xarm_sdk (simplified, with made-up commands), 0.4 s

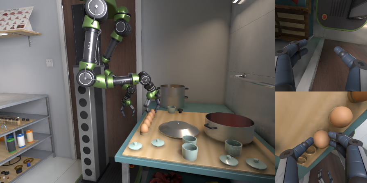R 366 -72 850, -3 -2 -100, -74 -67 4, 33, tips 0 -25 145, 12 24 147, -12 25 147. L 107 219 711, 15 0 -99, -99 0 -15, 64, tips 0 41 145, 12 -40 146, -12 -40 146. Base. Camera 506 -1052 1163, -23 96 -18, 97 23 -1
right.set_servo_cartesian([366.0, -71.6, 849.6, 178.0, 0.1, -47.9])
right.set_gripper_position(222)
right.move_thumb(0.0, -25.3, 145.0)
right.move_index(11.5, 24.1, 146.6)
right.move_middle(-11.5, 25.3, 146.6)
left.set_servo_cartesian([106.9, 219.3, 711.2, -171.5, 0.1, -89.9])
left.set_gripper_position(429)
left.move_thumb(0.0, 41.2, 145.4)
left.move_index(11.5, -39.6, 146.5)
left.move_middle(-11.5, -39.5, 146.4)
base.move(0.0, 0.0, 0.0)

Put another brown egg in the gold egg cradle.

right.set_servo_cartesian([376.3, -43.9, 935.2, 178.0, 0.0, -39.3])
right.set_gripper_position(122)
right.move_thumb(0.0, -17.9, 143.1)
right.move_index(11.5, 16.9, 144.8)
right.move_middle(-11.5, 17.5, 144.9)
left.set_servo_cartesian([107.0, 219.3, 711.2, -171.5, 0.0, -89.9])
left.set_gripper_position(432)
left.move_thumb(0.0, 41.4, 145.4)
left.move_index(11.5, -39.8, 146.3)
left.move_middle(-11.5, -39.7, 146.3)
